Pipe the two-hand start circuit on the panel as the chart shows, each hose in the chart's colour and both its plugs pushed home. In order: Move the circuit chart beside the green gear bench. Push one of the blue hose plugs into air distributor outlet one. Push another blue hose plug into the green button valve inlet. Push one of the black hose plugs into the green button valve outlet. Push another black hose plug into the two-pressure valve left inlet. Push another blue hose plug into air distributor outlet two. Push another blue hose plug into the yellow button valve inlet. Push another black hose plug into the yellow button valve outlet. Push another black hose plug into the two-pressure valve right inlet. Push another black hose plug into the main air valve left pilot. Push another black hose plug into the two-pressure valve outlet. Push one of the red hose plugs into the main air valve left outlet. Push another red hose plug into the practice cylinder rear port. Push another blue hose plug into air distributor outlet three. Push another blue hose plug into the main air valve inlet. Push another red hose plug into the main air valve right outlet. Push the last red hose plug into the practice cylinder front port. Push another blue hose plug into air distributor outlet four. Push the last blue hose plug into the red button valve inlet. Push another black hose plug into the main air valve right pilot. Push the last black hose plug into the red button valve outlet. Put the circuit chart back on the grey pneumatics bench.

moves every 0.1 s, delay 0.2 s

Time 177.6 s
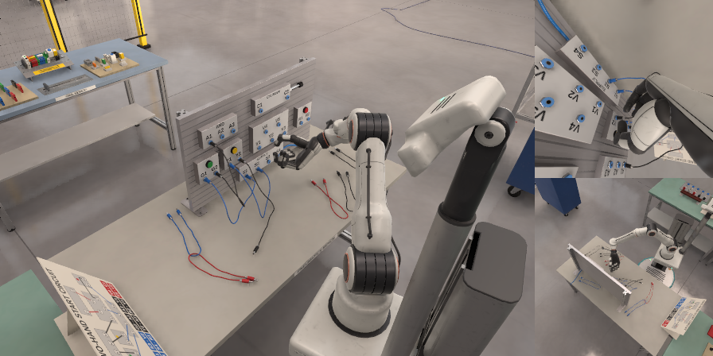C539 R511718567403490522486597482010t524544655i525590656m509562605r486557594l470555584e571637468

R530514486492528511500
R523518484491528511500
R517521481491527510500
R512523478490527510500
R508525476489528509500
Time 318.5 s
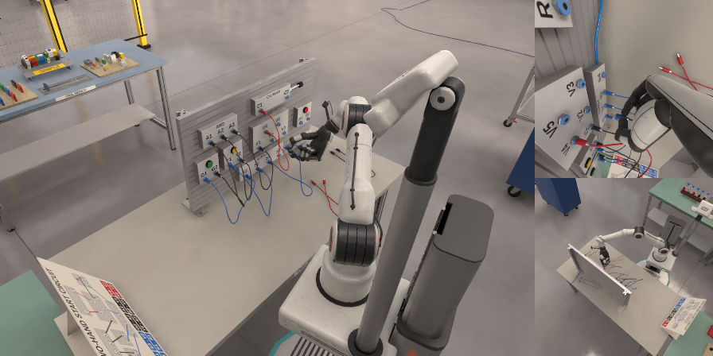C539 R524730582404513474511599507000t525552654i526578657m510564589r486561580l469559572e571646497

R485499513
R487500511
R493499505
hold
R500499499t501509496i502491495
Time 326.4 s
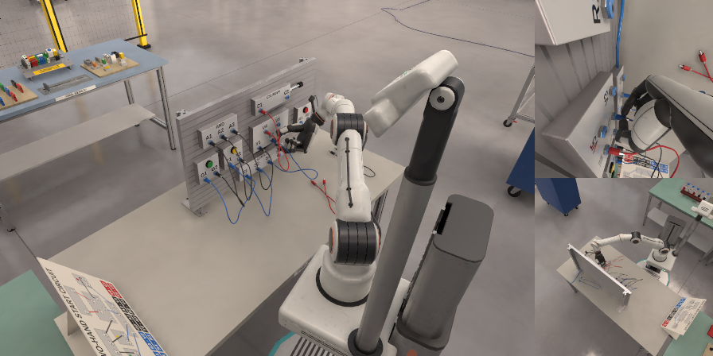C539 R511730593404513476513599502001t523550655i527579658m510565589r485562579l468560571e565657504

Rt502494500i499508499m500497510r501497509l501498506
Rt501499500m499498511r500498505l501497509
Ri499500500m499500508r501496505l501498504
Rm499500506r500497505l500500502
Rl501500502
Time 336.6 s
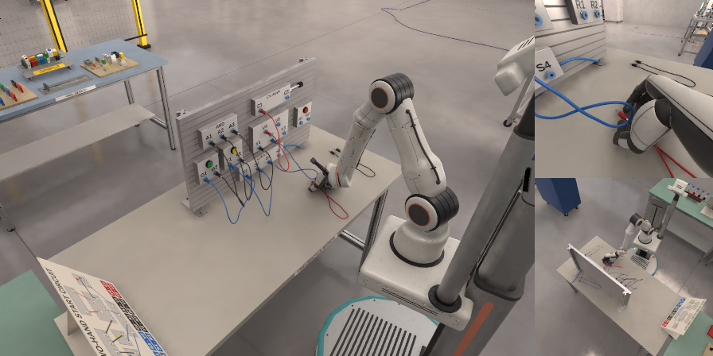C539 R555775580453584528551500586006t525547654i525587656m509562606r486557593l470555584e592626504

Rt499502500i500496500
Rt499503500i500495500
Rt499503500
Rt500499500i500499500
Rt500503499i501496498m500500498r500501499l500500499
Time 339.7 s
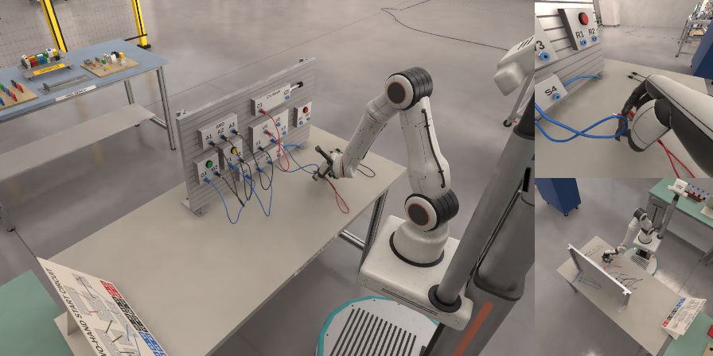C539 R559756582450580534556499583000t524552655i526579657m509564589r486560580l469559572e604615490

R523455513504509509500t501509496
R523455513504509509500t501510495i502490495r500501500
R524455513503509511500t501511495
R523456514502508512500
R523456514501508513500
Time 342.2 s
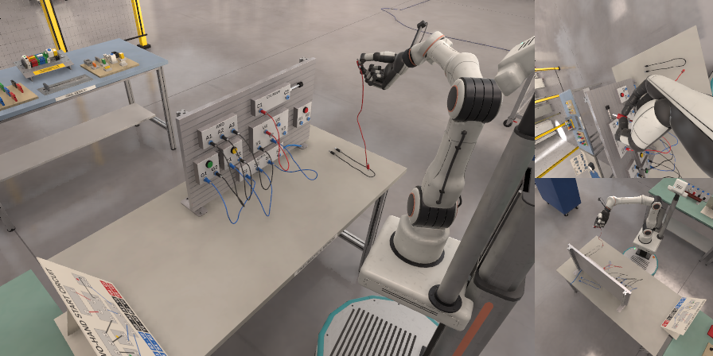C539 R586646599406508533521589541000t524552655i526579657m509563589r486561580l469560572e625607457

R466541490481487507500
R467543491483487505500
R467544492485488504500
R467544492488489502500
R469545492491490501500
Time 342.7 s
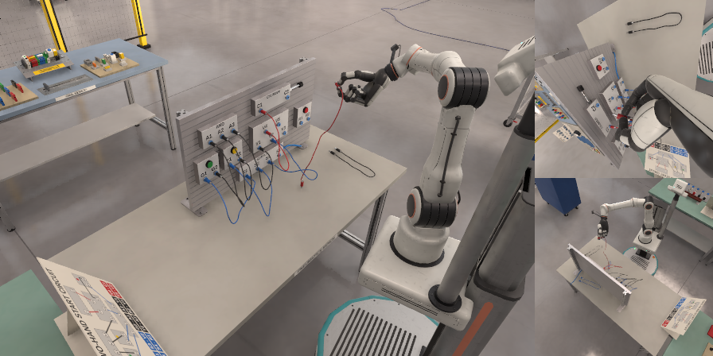C539 R566668591400501507502600507000t524552655i526579657m509563589r486561580l469560572e625609481

R469545493494491500500
R469544494497491499500
R469544495500491497500
R468545496502492497500
R468542498504492497500
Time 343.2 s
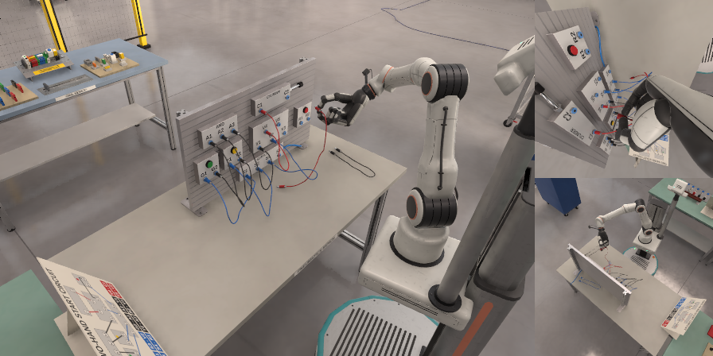C539 R550689588400499491500600495000t524552655i526579657m509563589r486561580l469560572e622614495

R467541501506492496500
R467532508508494496500
R467523513508495497500
R473511515506498498500
R480504515503500499500
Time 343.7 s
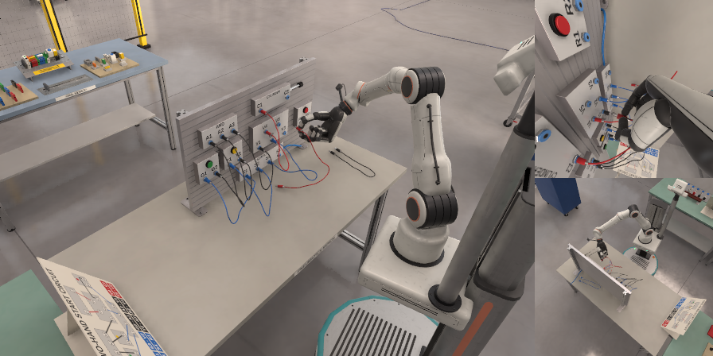C539 R533711588403506475505600503000t524552655i526579657m509563589r486561580l469560572e614623509

R484499513
R487499511
R492499506
hold
Rt502510496i502491495
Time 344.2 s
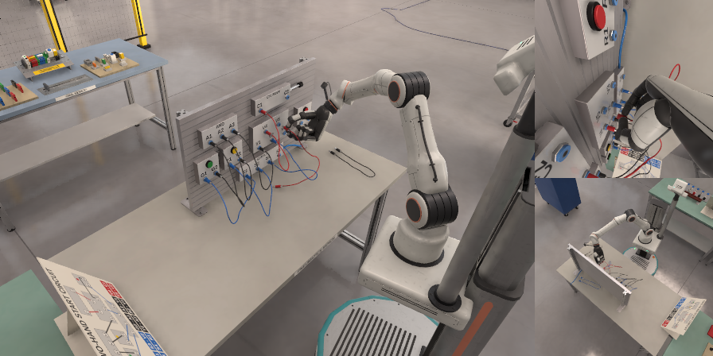C539 R522714596404509472506599508000t524552655i526579657m509563589r486561580l469560572e608630516

Rt501506497i501494497
Rt501505498
Rm500501500
hold
hold
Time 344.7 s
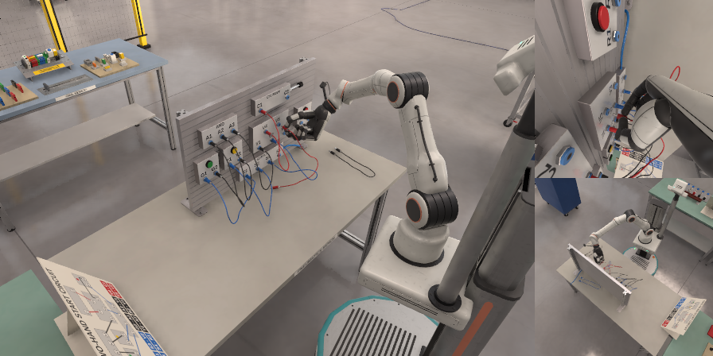C539 R521714597404509473507599508000t524552655i526579657m509564589r486561580l469560572e608630516

hold
hold
R500498498
hold
hold
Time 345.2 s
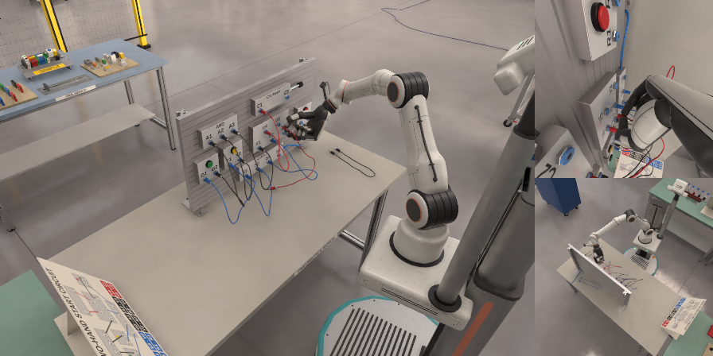C539 R521714597404509473507599508000t524552655i526579657m509564589r486561580l469560572e608630516

R501499499
hold
hold
hold
hold
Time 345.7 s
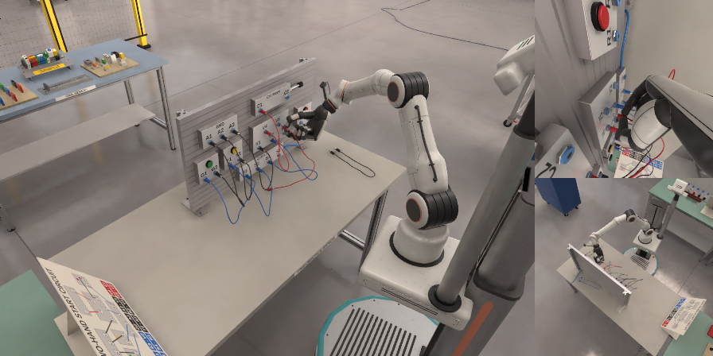C539 R521714596404509473507599508000t524552655i526579657m509564589r486561580l469560572e608630516

hold
hold
hold
hold
hold
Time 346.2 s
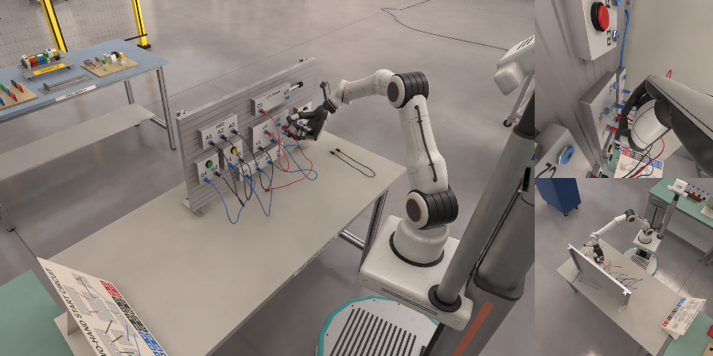C539 R521714596404509473507599508000t524552655i526579657m509564589r486561580l469560572e608630516

hold
hold
hold
hold
hold
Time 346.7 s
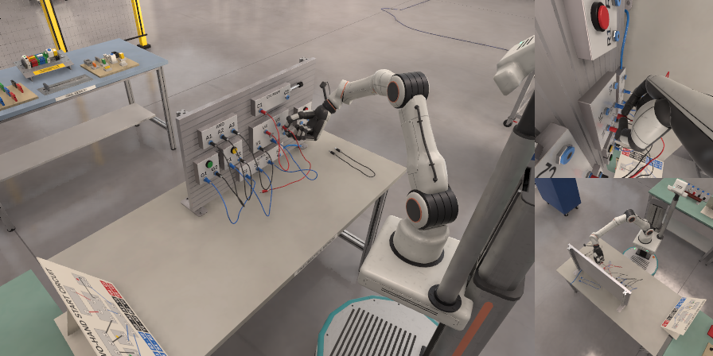C539 R521714596404509473507599508000t524552655i526579657m509564589r486561580l469560572e608630516

hold
hold
hold
R499499502499500499500
R497500504
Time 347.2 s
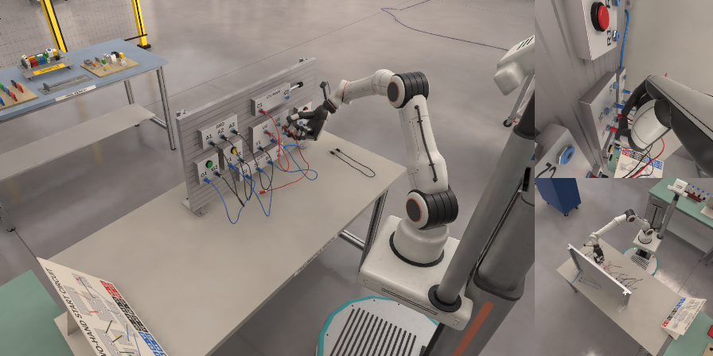C539 R521714596404509473507599508000t524552655i526579657m509564589r486561580l469560572e608630516

R497500503499499499500
Ri501495497
hold
hold
hold
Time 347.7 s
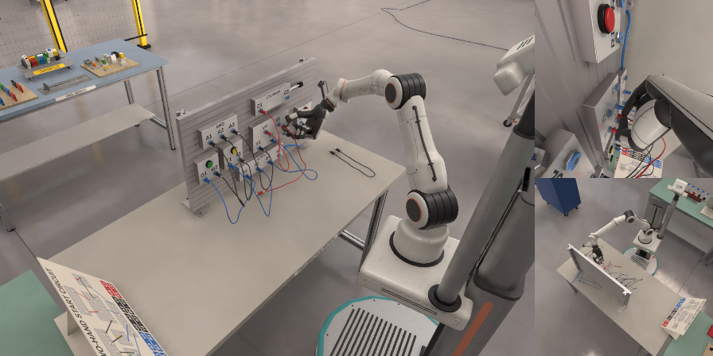C539 R520714598404510472508599507000t524552655i526579657m509564589r486561580l469560572e607632518

hold
hold
hold
hold
hold
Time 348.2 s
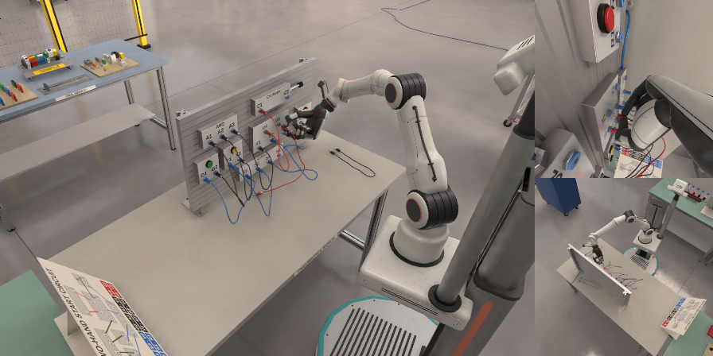C539 R520714598404510472508599507000t524552655i526579657m509564589r486561580l469560572e607631518

hold
hold
hold
hold
hold
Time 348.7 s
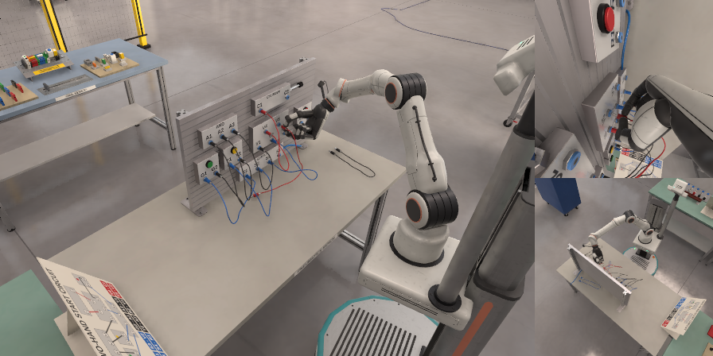C539 R520714598404510472508599507000t524552655i526579657m509564589r486561580l469560572e607631518

R500499499
R499499500
R498499501
R498498501
R498498501
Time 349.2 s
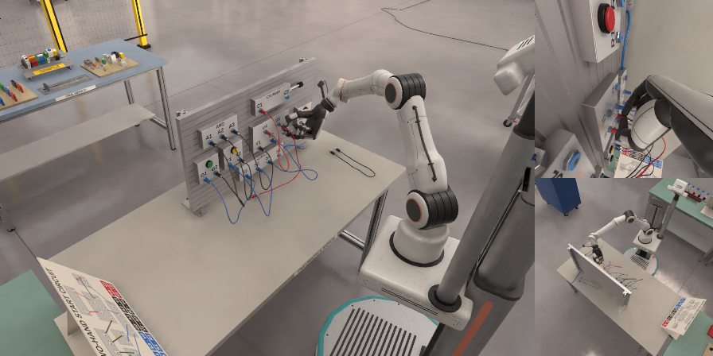C539 R520714598404510472508599507000t524552655i526579657m509564589r486561580l469560572e607632518

R498499500
R499499500
hold
Rt501506497i501493497
Rt501508497
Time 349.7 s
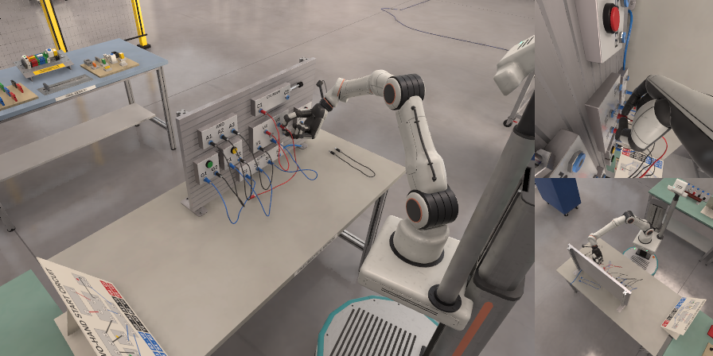C539 R519714599404510472508599507000t524552655i526579657m509564589r486561580l469560572e606633519

Rt501509496i501491496
Rt502510495i502490495
Rt502510495
Rt502511495i502489494
hold
